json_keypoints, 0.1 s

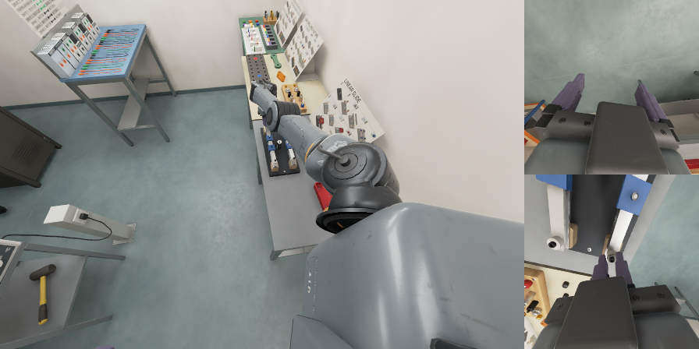R 314 -814 944, 0 -1 -100, 66 75 0, 17. L 579 275 969, 0 0 -100, 0 -100 0, 94. Base. Head -77 60. Camera 175 -65 1672, 11 -49 -87, -98 -22 0
{"right": {"points": [313.6, -813.7, 1064.1, 301.1, -828.5, 944.2, 325.9, -800.4, 944.0]}, "left": {"points": [579.4, 274.6, 1088.5, 579.4, 217.6, 968.6, 579.5, 331.6, 968.5]}, "base": [0.0, 0.0, 0.000], "head": [-1.350, 1.050]}

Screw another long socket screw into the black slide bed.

{"right": {"points": [313.4, -813.7, 1063.5, 298.8, -830.6, 943.6, 327.8, -798.0, 943.4]}, "left": {"points": [579.2, 275.0, 1088.7, 579.2, 218.0, 968.6, 579.2, 332.0, 968.7]}, "base": [0.0, 0.1, 0.000], "head": [-1.349, 1.051]}
